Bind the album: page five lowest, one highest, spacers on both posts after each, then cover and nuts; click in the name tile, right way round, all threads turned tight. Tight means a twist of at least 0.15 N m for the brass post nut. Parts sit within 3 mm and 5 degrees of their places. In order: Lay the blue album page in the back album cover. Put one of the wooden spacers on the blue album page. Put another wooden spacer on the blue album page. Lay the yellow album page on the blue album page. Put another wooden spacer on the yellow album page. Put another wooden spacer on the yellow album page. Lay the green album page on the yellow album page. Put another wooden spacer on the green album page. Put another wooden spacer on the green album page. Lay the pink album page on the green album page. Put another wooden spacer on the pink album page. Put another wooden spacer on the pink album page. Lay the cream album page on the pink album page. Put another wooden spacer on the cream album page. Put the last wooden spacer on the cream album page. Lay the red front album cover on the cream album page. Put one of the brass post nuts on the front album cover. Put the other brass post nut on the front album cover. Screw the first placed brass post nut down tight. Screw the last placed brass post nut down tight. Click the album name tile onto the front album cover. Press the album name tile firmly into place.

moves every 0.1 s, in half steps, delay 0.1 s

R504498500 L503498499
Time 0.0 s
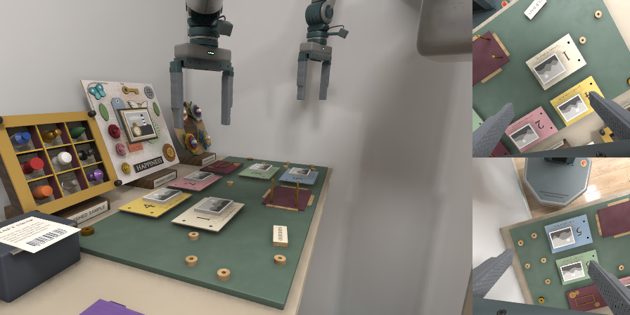C513 R566506504500600500429500430128e599361519 L482521422500600500429500430128e504451340

B499502500
B498507500
B495515500
R500498496 L502498496 B493522500
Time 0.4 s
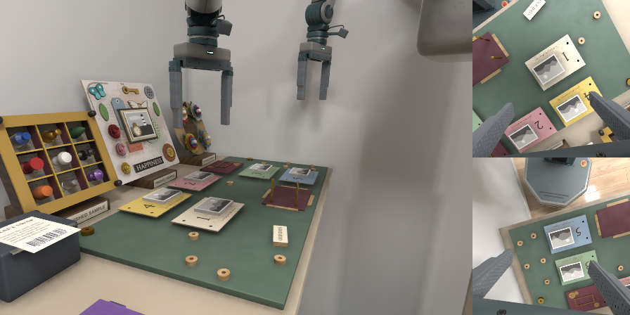C513 R565506503500600500429500430128e599361518 L482521421500600500429500430128e504451338

B490529500
B488536500
B486542500
B485547500
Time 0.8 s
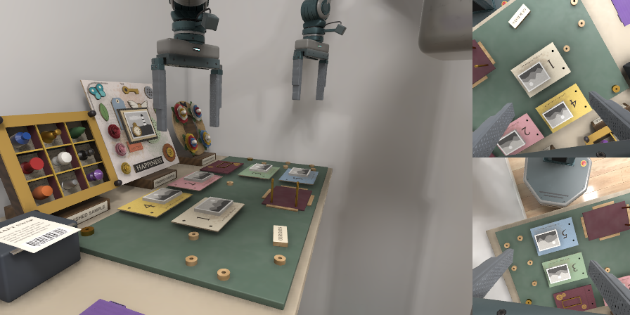C513 R558505489500600500429500430128e593361507 L475521407500600500429500430128e498451327

B484551501
B483554500
B482557500
B481559500
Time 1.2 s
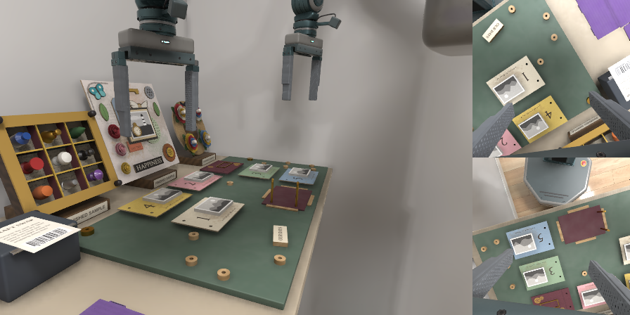C513 R547505468500600500429500430128e582361487 L464521386500600500429500430128e488451307

B480560501
B480560501
B481560500
B481558500
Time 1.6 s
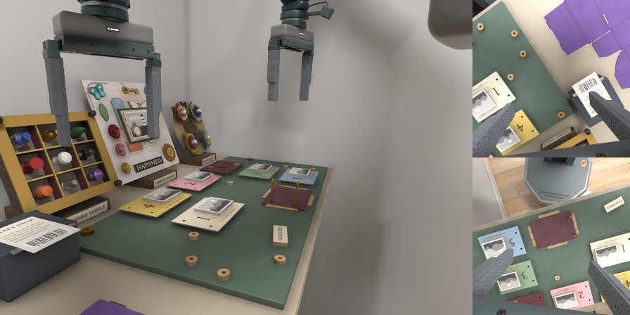C513 R535505443500600500429500430128e570361462 L452521361500600500429500430128e475451282

B482555500
B483551500
B485546500
B487541501
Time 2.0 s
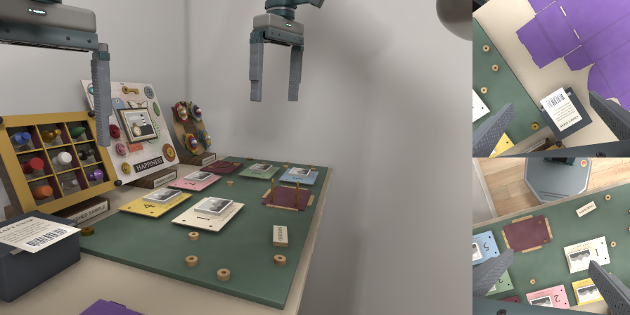C513 R523505421500600500429500430128e558361440 L440521339500600500429500430128e463451260

B489536501
B490530500
B492523500
B495515500
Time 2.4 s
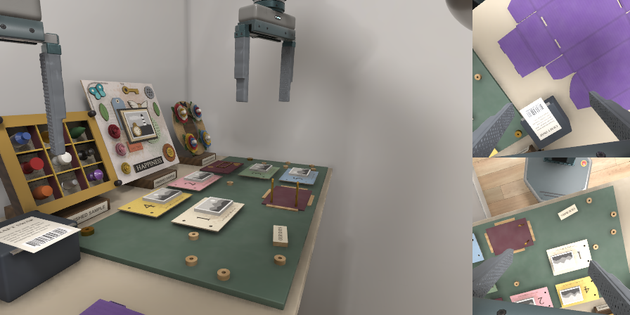C513 R516505408500600500429501430128e550361425 L433521326500600500429500430128e456451245

B498508500
hold
hold
hold
